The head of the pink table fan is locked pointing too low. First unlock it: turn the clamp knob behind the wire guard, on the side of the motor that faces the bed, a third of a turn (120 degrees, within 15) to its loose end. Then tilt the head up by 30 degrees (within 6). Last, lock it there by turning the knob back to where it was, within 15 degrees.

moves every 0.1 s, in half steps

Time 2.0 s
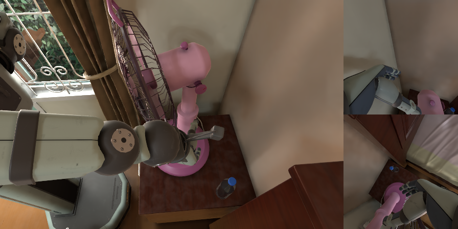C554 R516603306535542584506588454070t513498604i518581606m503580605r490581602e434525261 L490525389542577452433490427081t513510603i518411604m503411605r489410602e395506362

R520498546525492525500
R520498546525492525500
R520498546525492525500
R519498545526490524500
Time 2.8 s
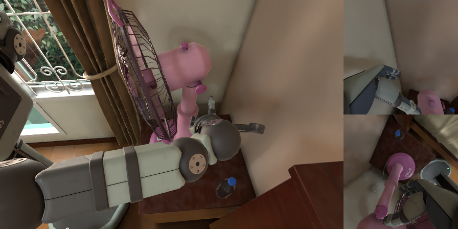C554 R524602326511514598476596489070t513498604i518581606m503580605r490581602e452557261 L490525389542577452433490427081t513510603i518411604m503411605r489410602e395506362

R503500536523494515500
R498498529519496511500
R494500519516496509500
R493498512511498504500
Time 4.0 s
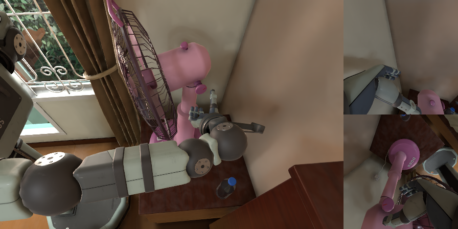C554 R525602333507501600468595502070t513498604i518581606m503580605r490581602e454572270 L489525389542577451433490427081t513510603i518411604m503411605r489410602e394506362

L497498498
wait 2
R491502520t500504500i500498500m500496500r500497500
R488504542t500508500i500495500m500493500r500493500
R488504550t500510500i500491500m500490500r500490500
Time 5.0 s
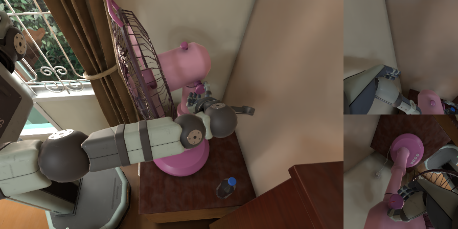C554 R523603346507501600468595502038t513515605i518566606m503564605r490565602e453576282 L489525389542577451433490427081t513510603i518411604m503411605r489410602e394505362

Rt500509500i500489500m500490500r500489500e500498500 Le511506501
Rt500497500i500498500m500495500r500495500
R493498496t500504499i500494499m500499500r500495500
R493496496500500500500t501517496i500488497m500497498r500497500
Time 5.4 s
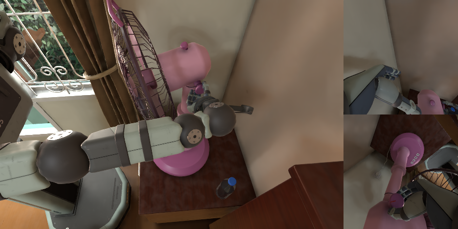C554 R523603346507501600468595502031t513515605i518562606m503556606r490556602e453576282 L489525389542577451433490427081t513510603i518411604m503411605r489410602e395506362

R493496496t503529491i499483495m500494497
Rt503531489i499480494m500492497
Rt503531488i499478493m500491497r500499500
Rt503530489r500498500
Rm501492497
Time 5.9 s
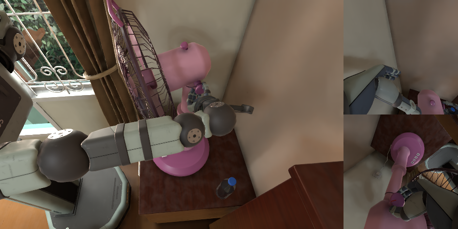C554 R523603346508500600468595502026t513520604i518561606m503555605r490552602e453576283 L489525389542577451433490427081t513510603i518411604m503411605r489410602e395505361

hold
hold
R494500494499500493500t502527490i499479494
R494500494503500483500
R495502493506502473500t502526491i499480494m500493497
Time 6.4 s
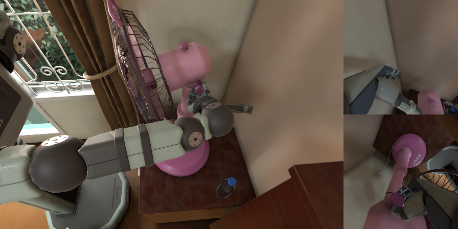C554 R523603346508498600473596504026t514520604i518561606m503555605r490551602e454572276 L489525389542577451433490427081t513510603i518411604m503411605r489410602e395506362

R495502493508502465500
R497502494510502462500t499526491m501494498
R498502495510500462500t496526491m501495498e497488464
R499502493510500462500
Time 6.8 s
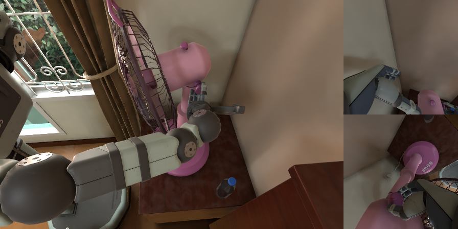C554 R523603346507489599498599511025t519519604i518560606m503553604r490551602e454566265 L489525389542577451433490427081t513510603i518411604m503411605r489410602e395506362

R499500493508500461500
R501500494509500459500t493526491i499482495m501496499
R501500494511500460500
R501500494511498460500
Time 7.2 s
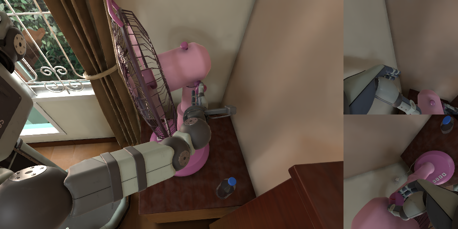C554 R523603346502481598524595518026t518520604i517561606m503554605r490551602e454566261 L489525389542577451433490427081t513510603i518411604m503411605r489410602e395506362

R500500496509498459500t492526491
R498500495509498459500
R499500493509498459500t491525491
R501500494509498459500
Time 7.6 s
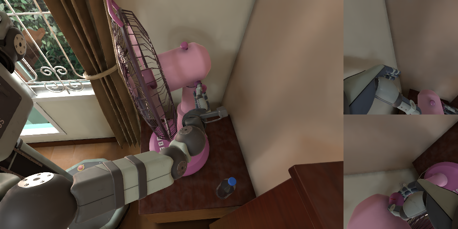C554 R523604346494475597549584525026t517520604i516561606m503555605r490551602e454569260 L489525389542577451433490427081t513510603i518411604m503411605r489410602e395506362

R500500496509496459500
R498500495506496460500t491524492
R498500495506498460500
R500500496506498460500t491523492i501481495
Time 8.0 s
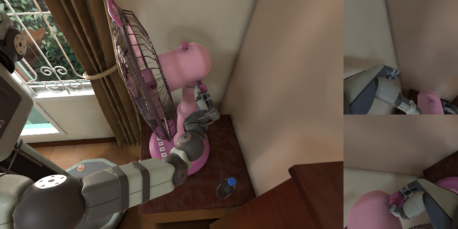C554 R523603346484472595569565531026t515520604i516561606m504555606r490551602e455576261 L489525389542577451433490427081t513510603i518411604m503411605r489410602e395506362

R498500495505498459500i501482495
R498500495505498459500t492523492
R498500495505498457500
R498498495505498459500t493525491i500481495m500492497
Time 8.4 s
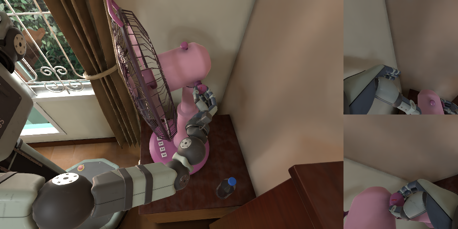C554 R523603346474475593584542535026t514520604i518561606m504556606r490551602e454585265 L489525389542577451433490427081t513510603i518411604m503411605r489410602e395506362

R500498496503498458500
R500498496503500458500
R497500496503500458500
R498500495505502459500
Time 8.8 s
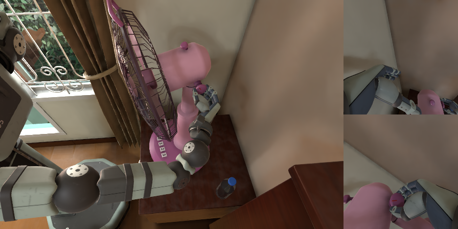C554 R523603346465482592591515538026t511520604i518561606m503555605r490551602e451597275 L489525389542577451433490427081t513510603i518411604m503411605r489410602e395506362

R498500495505502459500
R498500495504502461500t496524492
R498500495504502461500
R499500493505504459500t496522492i499482495m501492496
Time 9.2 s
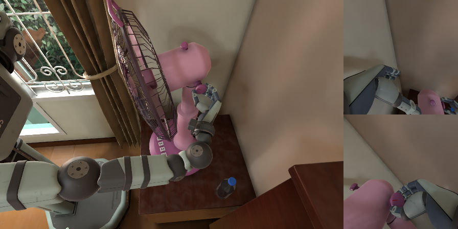C554 R523603346461491592592487538026t512520604i518561606m503556606r490551602e450599280 L489525389542577451433490427081t513510603i518411604m503411605r489410602e395506362

R501500494504506461500
R499500493503506465500e505478512
R495498493503504474500
R495498493502504485500t497525492i499481495
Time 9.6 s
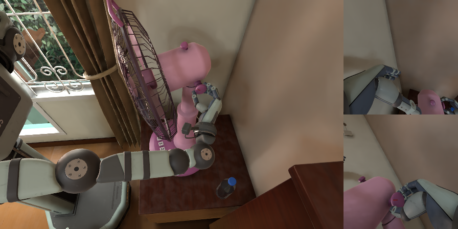C554 R523603347461498592587465536026t512521604i518561606m503556606r490551602e450596282 L489525389542577451433490427081t513510603i518411604m503411605r489410602e395506362

Rt497525491i499480494m501490495
R496498491500502496500t497526490
hold
hold
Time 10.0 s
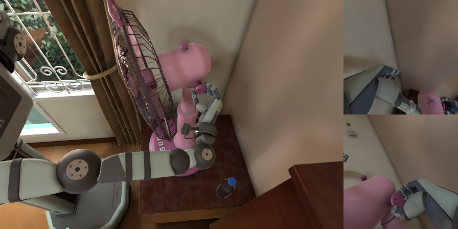C554 R523604347461499592586463536025t513521604i518561606m503556606r490551602e450596282 L489525389542577451433490427081t513510603i518411604m503411605r489410602e395506362

Rt497527490i499479493m501489495
hold
Ri499479494
Rt497526491
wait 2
R499498490501504498500t498513497i499489498m500494498e503502486
Rt500500499i500499500m500499500e505506475
R498498487t499500500i500501500m500501500r500501500
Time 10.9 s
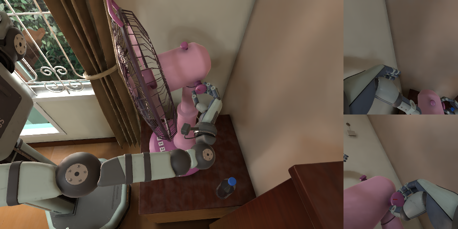C554 R523604347461499592586463536027t514520604i519562606m503557606r490551602e451596279 L489525389542577451433490427081t513510603i518411604m503411605r489410602e395506362

R498498487501504498500t499500500
Rt499500500i500499500m500501499r500502500
R498496487t500499500i500499500r500502500
Rt500495500i500503500m500504499r500506500
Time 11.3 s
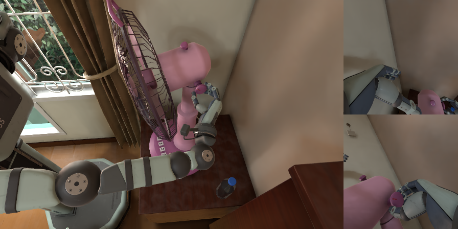C554 R523604346462499592586463535032t513519604i519565606m503561607r490553602e451598276 L489525389542577451433490427081t513510603i518411604m503411605r489410602e395506362

R498496487502504501500t500492500i499506499m501508498r500509500
R499496481502506501500t500490500i498510498m501511497r500513500
R500496475503506499500t500493500i499507499m501510498
R500498468503506499500i499502500m500504500r500509500
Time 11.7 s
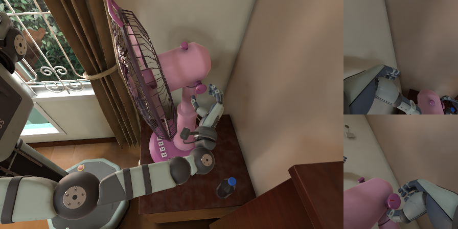C554 R524604342465498594587462532050t513510604i518573605m504571604r490565602e451600271 L489525389542577451433490427081t513510603i518411604m503411605r489410602e395506362

R498498462503508502500i500497500m500499501
R498504467503508502500i500496500
R499512477
R499508490500502500500
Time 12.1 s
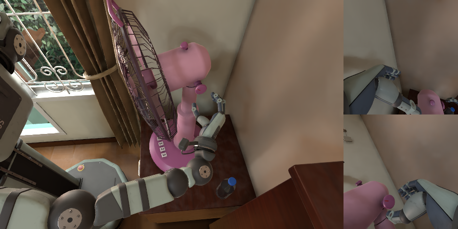C554 R525605336469496595589462527050t513508604i518570605m504570605r490570602e450603263 L489525389542577452433490426081t513510603i518411604m503411605r489410602e395506362

R497502498
hold
hold
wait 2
R494496499
